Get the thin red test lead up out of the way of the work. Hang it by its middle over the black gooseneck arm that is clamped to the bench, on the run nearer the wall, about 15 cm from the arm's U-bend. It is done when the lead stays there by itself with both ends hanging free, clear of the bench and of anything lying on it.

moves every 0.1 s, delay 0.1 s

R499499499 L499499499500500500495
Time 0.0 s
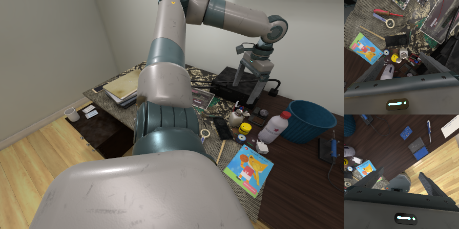C547 R643585252500600500516500401128e620530171 L583601379500600500485500599128e499519390

L495499503500501500500
L488499511500502500489
L481500518500504500500
L475500524500505500500
L473501526500505500500e473549511
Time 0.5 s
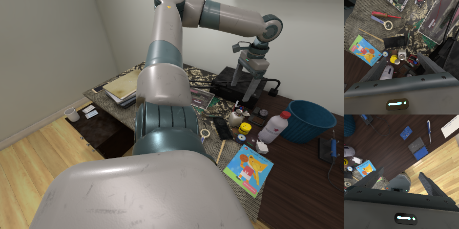C547 R643585252500600500516500401128e620530171 L579601383500600500487500599112e496522392

R499499498 L474501526500505500488e475554510
L477502522501505500500e481547507
L481501518501504500500e485525503
L482500515501504501500e487500499
L482499515501504501500e486481496
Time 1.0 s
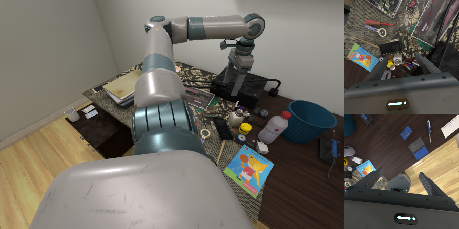C547 R644585252500600500516500401128e620530171 L571602391501600499493501600100e486541394

L481500515e485474494
L481500516500503500488e486477494
L474501525500505500500e479471491
L464502536500508500488e474470489
L455502546500509500500
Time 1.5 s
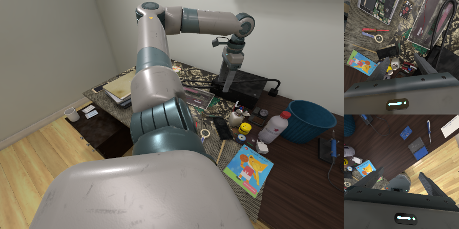C547 R643585252500600500516500401128e620530171 L564603399500600500499500600077e480531392

L451502550500510500489
L449502552501510500500
L449503552501511500490
L451503550501510500500
L453503548501510500493
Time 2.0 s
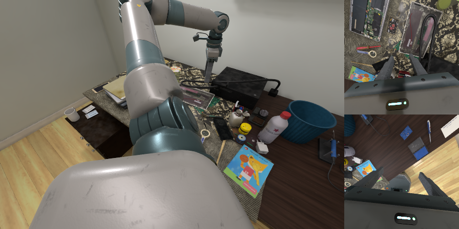C547 R644585252500600500516500401128e620530171 L545604419500600499512501599055e468521387

L459502542501508500500
L464501536501507500497
L472501528501506500500
L478500521
L485499513501503501500
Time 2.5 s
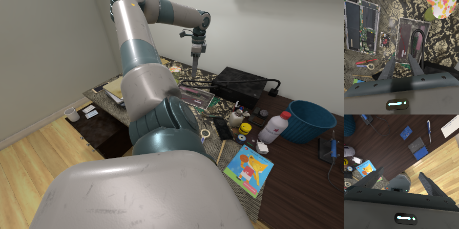C547 R644585252500600500516500401128e620530171 L530605434501600500523500597045e463520385

L491499507
hold
L498499501
L499499500500500500500
hold
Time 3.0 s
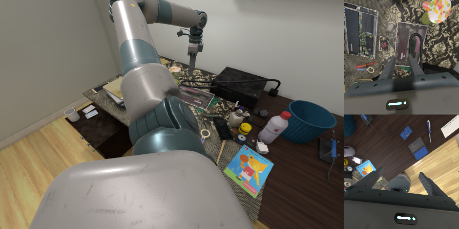C547 R644585252500600500516500401128e620530171 L528606436500600500525500597045e462520384

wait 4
L498497498
L498497497
hold
hold
hold
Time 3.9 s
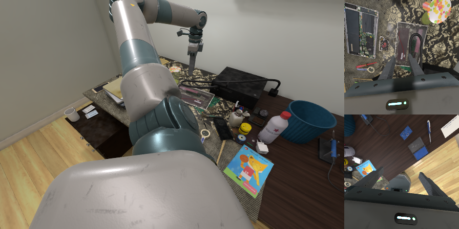C547 R644585252500600500516500401128e620530171 L527605436500600500525500597045e462520384

hold
L501507499500499500494
L503516499500497500483
L506530499500494500500
L509541500500492499491
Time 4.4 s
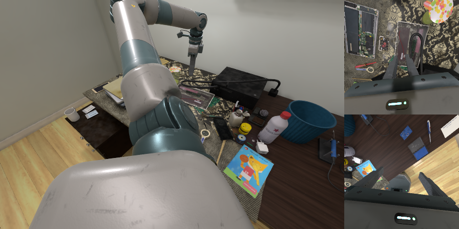C547 R644585252500600500516500401128e620530171 L528608436500600500523500597028e462520385

L510551500500492499500
L509558500500492500500
L507562499500494500500
L504563499
L502560498
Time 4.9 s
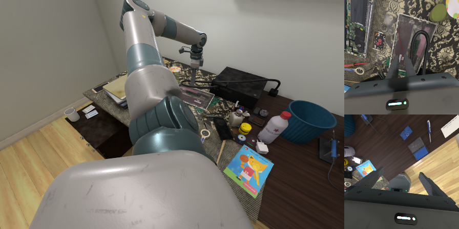C547 R644585252500600500516500401128e620530171 L531629437500600499513501599019e468528389

L500555498
L499548498
L499542499
L499533499
L499525500
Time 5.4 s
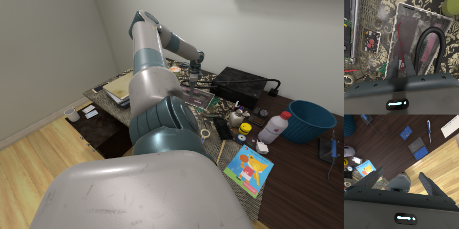C547 R644585252500600500516500401128e620530171 L532650436500600499512501599019e473537392

L499515499
L499508499
hold
hold
hold
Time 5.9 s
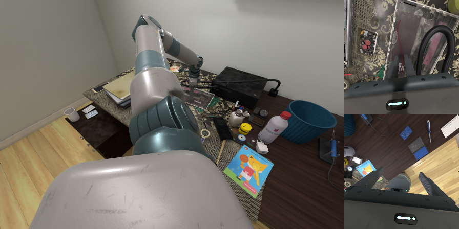C547 R644585252500600500516500401128e620530171 L532655437500600500512500599019e475541393

L500499499
L499501500
L499503500501499500500
L498505500
L499506500
L499507500
L499506500
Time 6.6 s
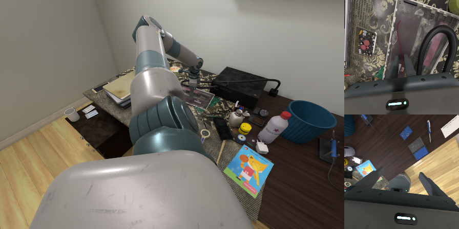C547 R644585252500600500516500401128e620530171 L532657437500600500512500599019e476541393

L499505500
L499503500
L499499499
hold
hold
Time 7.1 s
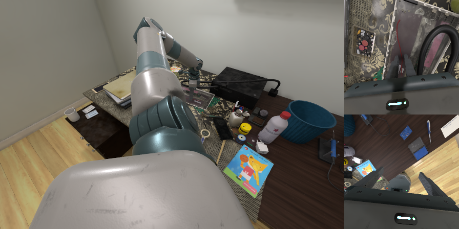C547 R644585252500600500516500401128e620530171 L532659437500600500511500599019e476543394

hold
hold
hold
L499499499500500500481
hold
L499499500
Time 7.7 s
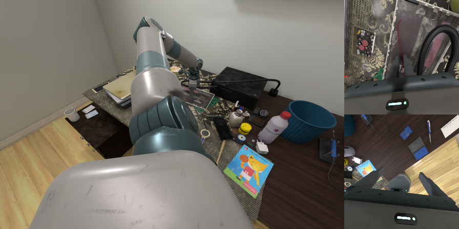C547 R644585252500600500516500401128e620530171 L532659437500600500511500599002e476542393

hold
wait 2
L499488499
L499478499500501500500
L499469499500507500500
L500469499500514500500
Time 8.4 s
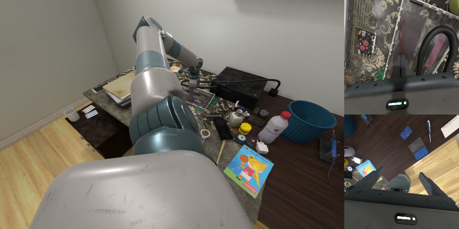C547 R644585252500600500516500401128e620530171 L531656437500600500512500599001e476541393

L500476500500525500500
L500485501500534500500
L500492501500540500500
L500494501500543500500
L500495501500544500500
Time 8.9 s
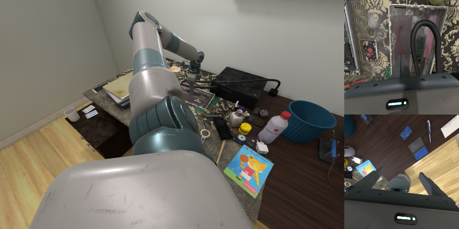C547 R644585252500600500516500401128e620530171 L532648438500600500543500590001e473538392

L500495501500544499500
L500496501500544499500
L500496501500544499500
L500496501500544500500
L500496501500543500500
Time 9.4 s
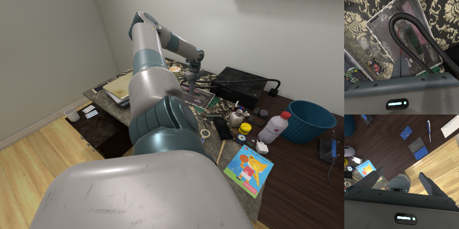C547 R644585252500600500516500401128e620530171 L532647438500600500586500551001e473538392

L500496501501542500500
L500496501501540500500
L499496500500536500500
L499496500500532500500
L499497500500525500500
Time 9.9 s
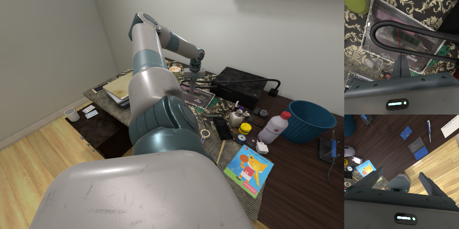C547 R644585252500600500516500401128e620530171 L532646439500600500600500498001e472539392

L500497500500519499500
L500497499500512500500
L500498499500507500500
hold
hold
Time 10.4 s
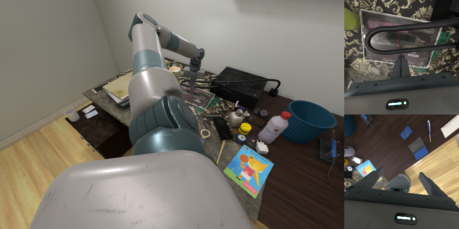C547 R644585252500600500516500401128e620530171 L532645439500600500596500473001e472539392

hold
L499498499
hold
hold
hold
hold
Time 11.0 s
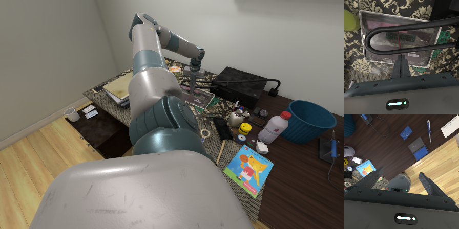C547 R644585252500600500516500401128e620530171 L532645439500600500596500472001e472539392

L500489501500501499500
L500479502501502499500
L500468503504502498500
L500464502507502498500
L500467502512501496500
L499475501516500495500
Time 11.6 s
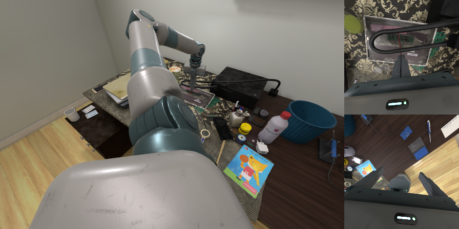C547 R644585252500600500516500401128e620530171 L532638440501600503595500470001e469535391

L499482501520500493500
L499485500523500492500e479474487
L499486499524500492500
L500485498524500491500
L500485497524500491500
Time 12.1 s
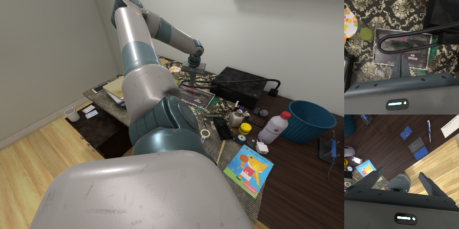C547 R644585252500600500516500401128e620530171 L532631441509595529595501470001e461525386

L501484497524501491500
L501478497523501491500
L501471499522501492500
L503458501518500493500
L507450506515500495500e485495491
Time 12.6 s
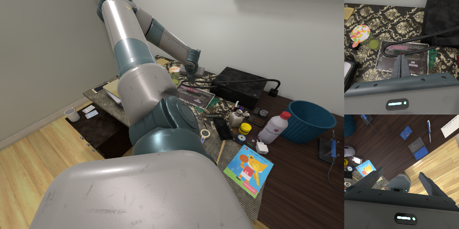C547 R644585252500600500516500401128e620530171 L532624441518580557595500469001e454520381

L517458518510501496500
L529474531
L540490543
L546500548501502500500
L544507545e538533524
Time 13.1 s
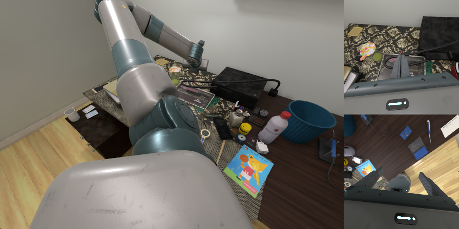C547 R644585252500600500516500401128e620530172 L540611449522571567595500468001e454521382

L538513537
L523523518501501499500
L510532499
L498539485
L494538479
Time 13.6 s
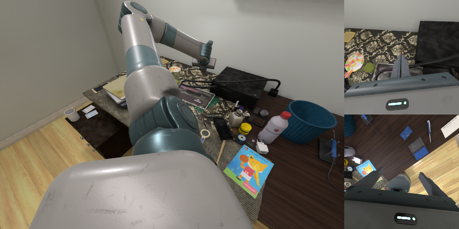C547 R644585252500600500516500401128e620530171 L553618461523571566594500467001e466531389

L493534479
L494528482
L495521487
L496516490
L497510493
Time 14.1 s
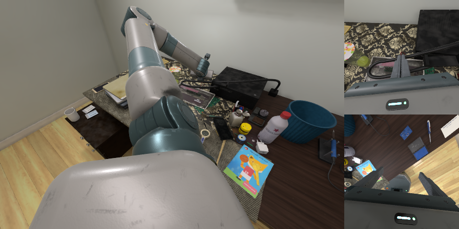C547 R644585252500600500516500401128e620530171 L551631455524571567594500467001e467535390

hold
L498502497
L499500498
hold
hold
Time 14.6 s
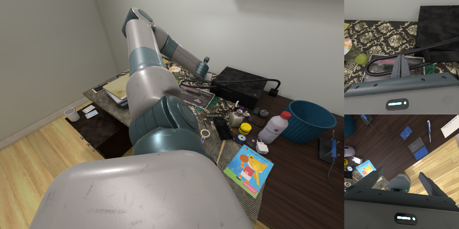C547 R644585252500600500516500401128e620530171 L550634453524571567594500467001e468535390

hold
L499498499500500500513
hold
hold
hold
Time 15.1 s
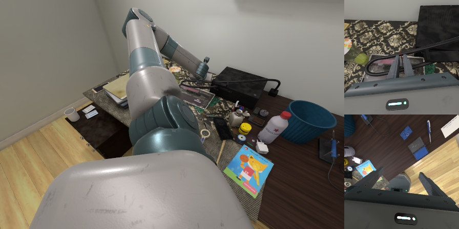C547 R644585252500600500516500401128e620530171 L550634453524571567594500467014e468535390

L498495496500500500508
L496488491
L494476484500500500525e489490495
L491464478
L489455473501500500526
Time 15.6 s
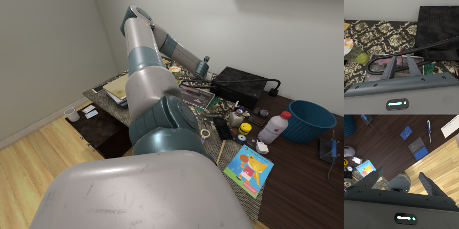C547 R644585252500600500516500401128e620530171 L550631451524571566594500467047e466534390

L488452471
L489453472500500500519
L490456475
L492463479500500500509e484482488
L493471483
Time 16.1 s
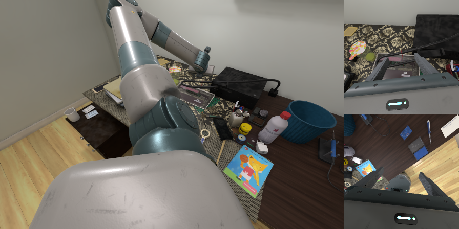C547 R644585252500600500516500401128e620530171 L546615441524570567594500467092e458523384

L495480488
L496486492
hold
hold
hold
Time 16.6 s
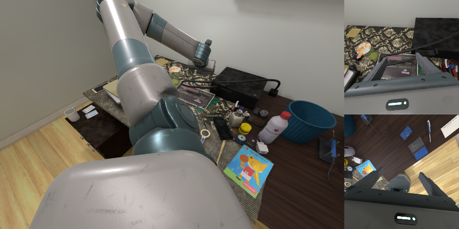C547 R644585252500600500516500401128e620530171 L545607437524570567594500467101e454519381

hold
hold
hold
hold
hold
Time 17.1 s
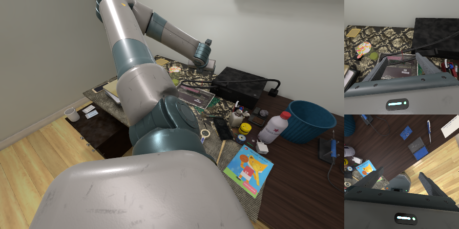C547 R644585252500600500516500401128e620530171 L544606437524570567594500467101e454519381

hold
hold
hold
hold
hold
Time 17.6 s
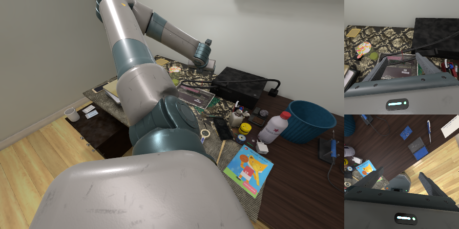C547 R644585252500600500516500401128e620530171 L544606437524570567594500467101e454519381

done
